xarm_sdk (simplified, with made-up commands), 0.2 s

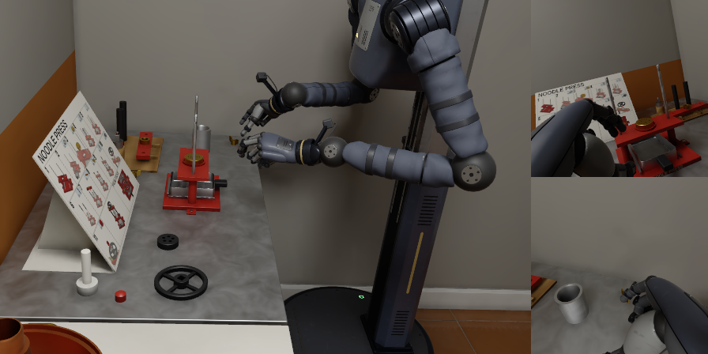R 380 -263 111, 60 -2 -80, -2 -100 1, 54, tips 15 0 125, 15 94 125, 6 43 74, -10 40 66, -21 39 60. L 378 82 156, 49 -51 -71, -83 0 -56, 42, tips 15 -19 125, 23 -75 126, 6 -76 125, -10 -41 66, -21 -39 60. Base. Camera 525 1421 738, -12 -90 -42, -99 9 9
right.set_servo_cartesian([380.5, -263.0, 110.9, 179.2, -37.0, -0.5])
right.set_gripper_position(475)
right.move_thumb(14.5, 0.0, 124.6)
right.move_index(15.0, 93.9, 125.4)
right.move_middle(6.2, 43.3, 74.2)
right.move_ring(-9.6, 40.5, 65.7)
right.move_little(-21.4, 38.7, 59.8)
left.set_servo_cartesian([378.5, 81.9, 156.5, -141.7, -24.9, -108.2])
left.set_gripper_position(370)
left.move_thumb(14.5, -18.6, 124.8)
left.move_index(23.5, -75.0, 125.6)
left.move_middle(6.5, -75.7, 125.4)
left.move_ring(-9.7, -40.6, 65.8)
left.move_little(-20.9, -38.8, 59.7)
base.move(0.0, 0.0, 0.0)

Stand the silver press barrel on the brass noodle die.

right.set_servo_cartesian([414.8, -291.3, 108.1, 179.9, -38.3, -4.4])
right.set_gripper_position(478)
right.move_thumb(14.6, -0.3, 124.6)
right.move_index(15.0, 94.1, 125.4)
right.move_middle(6.2, 43.3, 74.3)
right.move_ring(-9.6, 40.6, 65.8)
right.move_little(-21.3, 38.7, 59.8)
left.set_servo_cartesian([378.7, 82.0, 156.3, -141.7, -24.9, -108.2])
left.set_gripper_position(372)
left.move_thumb(14.6, -18.6, 124.8)
left.move_middle(6.5, -75.8, 125.4)
left.move_ring(-9.7, -41.0, 66.0)
left.move_little(-20.7, -38.8, 59.7)
